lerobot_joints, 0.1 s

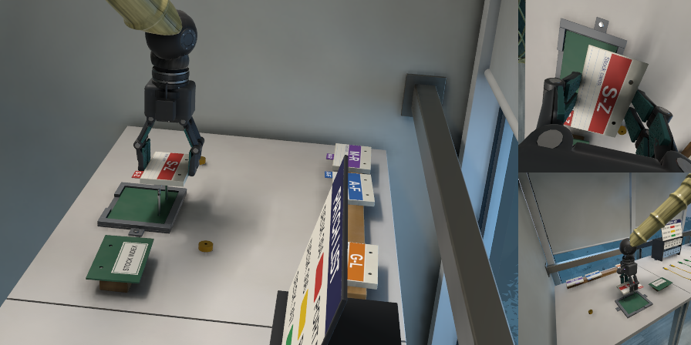R joints 155 17 28 123 -38 -48 143, 586 -108 101, 1 -1 -100, 99 -10 1, 76. Torso joints 447. Base. Camera 699 -1526 698, 3 92 -39, 100 -1 6
{"j1.pos": 154.8, "j2.pos": 17.4, "j3.pos": 27.7, "j4.pos": 122.6, "j5.pos": -37.5, "j6.pos": -47.8, "j7.pos": 143.3, "grip.pos": 67, "t1.pos": 446.9, "forward.pos": 0.0, "left.pos": 0.0, "turn_left.pos": 0.0}

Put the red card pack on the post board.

{"j1.pos": 155.9, "j2.pos": 16.7, "j3.pos": 28.0, "j4.pos": 126.3, "j5.pos": -37.4, "j6.pos": -45.4, "j7.pos": 145.3, "grip.pos": 62, "t1.pos": 447.1, "forward.pos": -0.1, "left.pos": 0.0, "turn_left.pos": 0.0}
